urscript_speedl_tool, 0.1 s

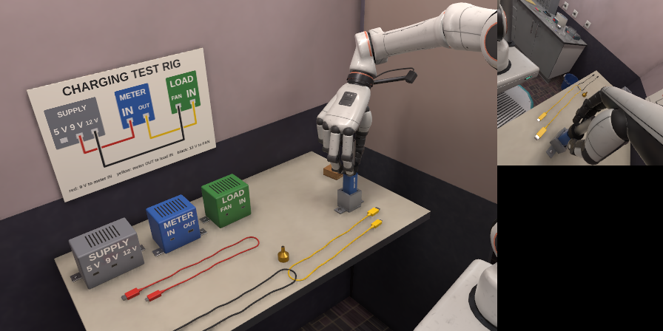R 212 557 983, 1 100 0, -64 0 -77, 33, tips 21 37 177, 34 91 179, 9 92 178, -14 57 94, -30 55 85. Camera 689, -4 48 87, 100 8 0

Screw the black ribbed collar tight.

speedl(in_tool([0.002, 0.002, 0.005, 0.00, 0.02, 1.26]), a=5)
rq_move(210)
set_thumb([0.009, 0.077, -0.019])
set_index([-0.009, 0.012, -0.016])
set_middle([0.000, -0.063, -0.019])
set_ring([0.000, 0.000, 0.000])
set_little([-0.002, 0.010, -0.010])
